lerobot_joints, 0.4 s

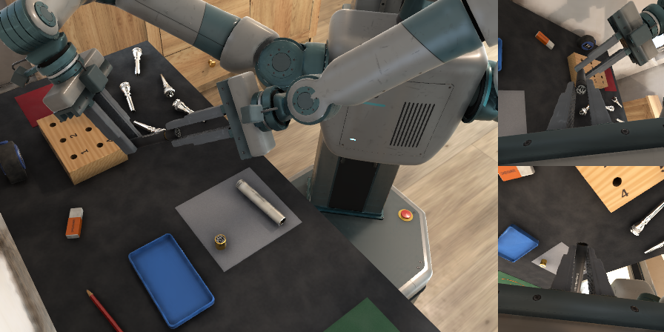R joints 50 113 -32 112 140 -95 107, 309 -497 111, 3 49 -87, -100 7 0, 19. L joints 149 -15 -114 107 -72 -13 -81, 317 -401 158, -7 -87 -49, -49 -40 77, 20. Torso joints 400. Camera 873 -203 738, -65 -8 -75, -15 99 2
{"right_j1.pos": 49.6, "right_j2.pos": 113.1, "right_j3.pos": -31.9, "right_j4.pos": 111.7, "right_j5.pos": 140.4, "right_j6.pos": -94.7, "right_j7.pos": 107.2, "right_grip.pos": 15, "left_j1.pos": 149.2, "left_j2.pos": -14.7, "left_j3.pos": -114.1, "left_j4.pos": 107.1, "left_j5.pos": -71.5, "left_j6.pos": -13.2, "left_j7.pos": -81.2, "left_grip.pos": 16, "t1.pos": 399.8}

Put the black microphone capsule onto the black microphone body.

{"right_j1.pos": 49.6, "right_j2.pos": 113.0, "right_j3.pos": -31.8, "right_j4.pos": 111.7, "right_j5.pos": 140.4, "right_j6.pos": -94.8, "right_j7.pos": 107.1, "right_grip.pos": 0, "left_j1.pos": 148.1, "left_j2.pos": -14.3, "left_j3.pos": -113.3, "left_j4.pos": 107.1, "left_j5.pos": -69.3, "left_j6.pos": -12.0, "left_j7.pos": -78.2, "left_grip.pos": 26, "t1.pos": 399.8}
